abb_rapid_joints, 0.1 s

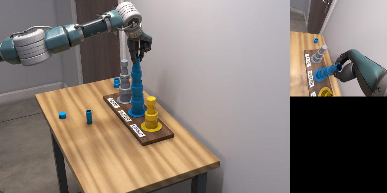R joints -11 106 13 58 128 -73 -44, 464 -615 250, -1 1 -100, 96 26 -1, 18, tips 15 30 124, 24 63 125, 6 62 125, -10 43 56, -22 42 51. Torso joints 575. Base. Camera -598 -1414 796, 72 51 -47, 58 -82 -1
MoveAbsJ [-10.8,106.0,13.4,58.1,127.5,-73.2,-44.2], vmax, fine, tool0;
g_MoveTo 17.9;
Set_thumb [14.7,29.8,124.1];
Set_index [23.5,63.1,125.1];
Set_middle [5.5,62.2,125.2];
Set_ring [-9.7,43.3,55.8];
Set_little [-21.9,41.6,51.1];
Set_torso [575.1];
Set_base [0.0,0.0,0.0];

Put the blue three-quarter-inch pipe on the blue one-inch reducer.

MoveAbsJ [-11.5,106.2,13.7,57.6,128.0,-73.1,-44.6], vmax, fine, tool0;
g_MoveTo 2.7;
Set_thumb [15.0,43.6,120.1];
Set_index [22.3,56.0,123.1];
Set_middle [5.5,54.8,122.2];
Set_ring [-9.8,42.8,55.9];
Set_little [-21.6,41.6,51.1];
Set_base [0.0,-0.2,0.0];
